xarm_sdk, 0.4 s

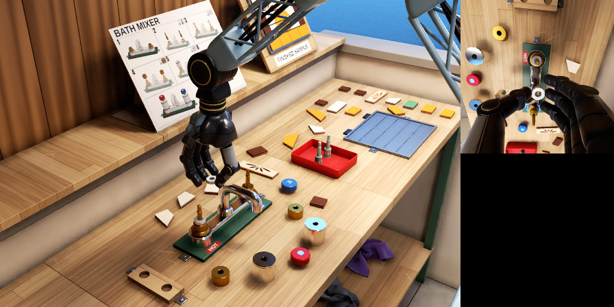R 759 -15 176, 5 0 -100, 100 -2 5, 23, tips 0 -22 176, 30 19 177, 0 24 179, -30 17 177. Camera 110 793 820, 52 -70 -49, -81 -59 -2
arm.set_servo_cartesian([759.2, -14.5, 175.8, 177.3, 0.1, 89.1])
arm.set_gripper_position(131)
arm.move_thumb(0.0, -22.4, 175.8)
arm.move_index(30.3, 19.0, 177.0)
arm.move_middle(0.0, 24.4, 178.6)
arm.move_ring(-30.3, 17.2, 176.8)

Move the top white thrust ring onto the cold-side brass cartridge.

arm.set_servo_cartesian([756.0, -120.4, 174.5, 177.3, 0.0, 89.1])
arm.set_gripper_position(48)
arm.move_thumb(0.0, -20.7, 175.4)
arm.move_index(30.3, 20.0, 177.4)
arm.move_middle(0.0, 19.1, 177.4)
arm.move_ring(-30.3, 18.8, 177.8)
